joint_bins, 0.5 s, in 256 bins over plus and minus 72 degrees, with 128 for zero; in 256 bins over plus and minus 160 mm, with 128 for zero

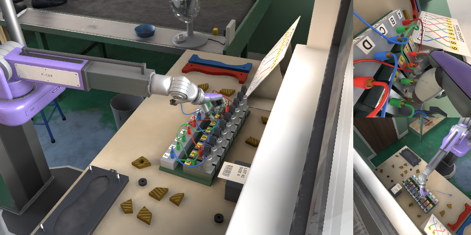R joints -9 87 212 35 -49 -96, 850 204 80, 54 -8 -84, 18 98 2, 6, tips 15 30 122, 15 65 122, 6 36 86, -9 30 75, -19 32 67. Torso joints 590. Base. Camera 1186 -884 962, -34 72 -61, 92 40 -4

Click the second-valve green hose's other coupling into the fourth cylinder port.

129 131 145 126 116 135 1 128 134 128 129 123 127 128 128 128 128 129 130 129 128 131 128 128 128 128
